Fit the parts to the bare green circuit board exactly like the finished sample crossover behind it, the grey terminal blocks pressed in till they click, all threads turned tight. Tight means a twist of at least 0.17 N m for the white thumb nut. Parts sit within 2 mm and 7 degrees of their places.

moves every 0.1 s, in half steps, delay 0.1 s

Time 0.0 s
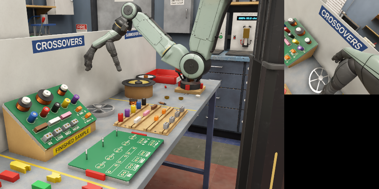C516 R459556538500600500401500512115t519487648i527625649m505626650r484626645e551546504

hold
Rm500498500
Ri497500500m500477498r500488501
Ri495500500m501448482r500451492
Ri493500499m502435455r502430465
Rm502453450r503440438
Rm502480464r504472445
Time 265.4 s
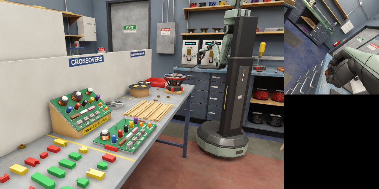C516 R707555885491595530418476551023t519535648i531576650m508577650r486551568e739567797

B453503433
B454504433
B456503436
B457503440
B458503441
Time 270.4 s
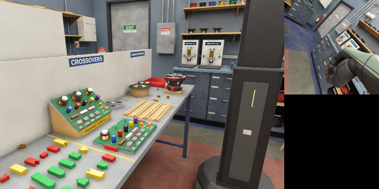C516 R747555681513595528472476593023t519535648i531576650m508577650r486551568e715567594

B434500497
B435500497
B436500497
B437500497
B438500498
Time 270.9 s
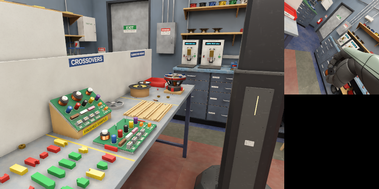C516 R733555647513595528473476593023t519535648i531576650m508577650r486551568e701567561

B440500498
B442500498
B444500497
B446500497
B448500498
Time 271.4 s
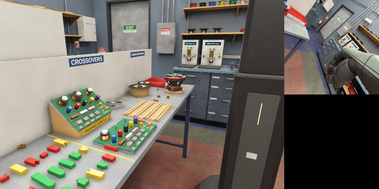C516 R721555620513595528473476593023t519535648i531576650m508577650r486551568e687567531

B451500498
B453500498
B456500498
B459500499
B462500499
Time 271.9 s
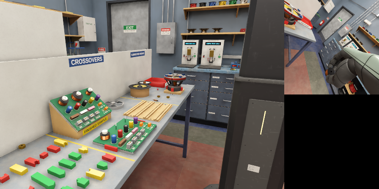C516 R710555593514595528474476594023t519535648i531576650m508577650r486551568e676567506

B466500499
Rt502518495m499491496 B469500498
B472500499
B476500499
B479500499
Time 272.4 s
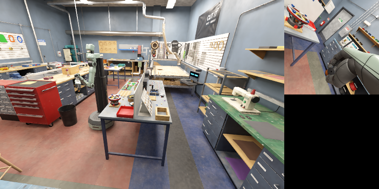C522 R254659670496595469555476420023t520535648i531576650m508576649r486551568e257671764

B483500499
B487500500
B490500501
B494500501
hold
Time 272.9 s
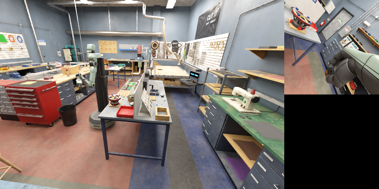C522 R254659678496595469555476420023t520535648i531576650m508576649r486551568e258671773

hold
hold
R512502502500498500500 B500500500
R529502508500494500500
R555506513502488501500
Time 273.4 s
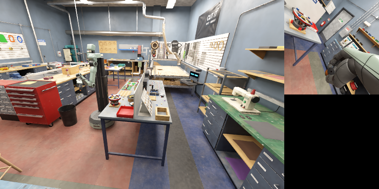C522 R255659678496595469555476420023t520535648i531576650m508576649r486551568e258671774

R579510515504484501500
R603514519504480501500t500518495
R620518525504474499500
R628518528504472499500
R628516528504474499500
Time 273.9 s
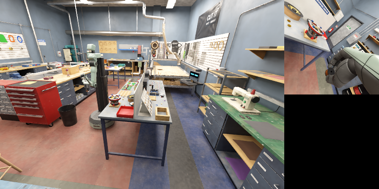C522 R282663684501596472570480432023t519535648i531576650m508576649r486551568e265672778

R629516526504474499500
R629518526504472499500
R630518527504472499500
R630516527504472499500
R630516527505472498500
